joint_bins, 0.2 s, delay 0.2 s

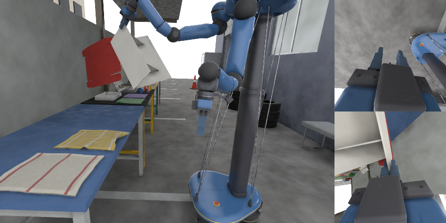R joints -17 71 66 -31 -107 -139, 770 -121 1462, 53 -36 -77, 64 76 9, 7. L joints 53 8 99 1 -101 -67, 336 553 986, 7 7 -99, -23 -97 -9, 40. Torso joints 841. Base. Camera 488 1200 1232, -3 -97 -26, -100 2 3

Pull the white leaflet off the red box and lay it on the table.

128 128 128 128 128 129 1 128 128 128 128 128 128 110 128 128 128 128
